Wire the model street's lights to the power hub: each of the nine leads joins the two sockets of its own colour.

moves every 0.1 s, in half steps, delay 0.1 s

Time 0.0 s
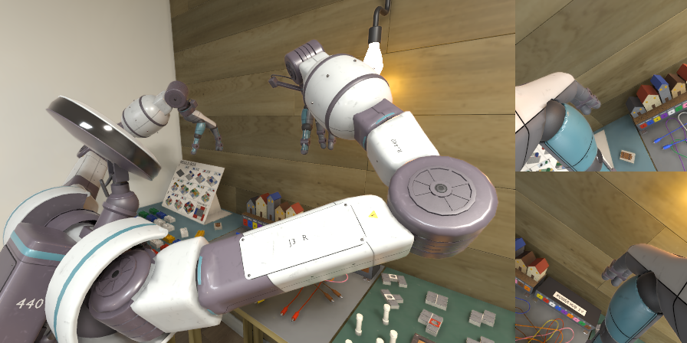C513 R543525448500600500562500578119t521486652i530630654m506630655e560533337 L443536528501600501438501422119t521514652i530370654m506370654e327539522

hold
Ri499500500m500498500
Ri497500500m500476498
Ri494500500m501446482
Ri493500499m502434454
Rm502452449
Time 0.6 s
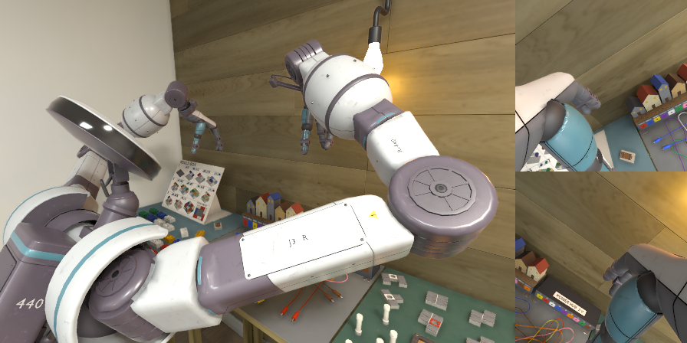C513 R543525448500600500562500578095t521486652i524628654m507575635e560533337 L443536528500600501438501422119t521514652i530370654m506370654e327539522

Rm502479463
hold
Rm500498492
Ri499499500m500500494
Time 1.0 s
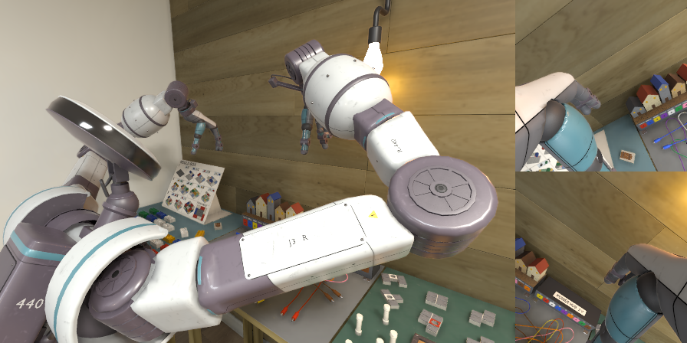C513 R543525448500600500562500578083t521486652i522625654m508554598e560533337 L443536528500600501438501422119t521514652i530370654m506370654e327539522

R496500496t500503501i499496500 L494492492
R491500489t500507501i500493500 L482478478
R485500481t500510501i500493499 L469462460
R481498471t500511501i500493499 L457448443
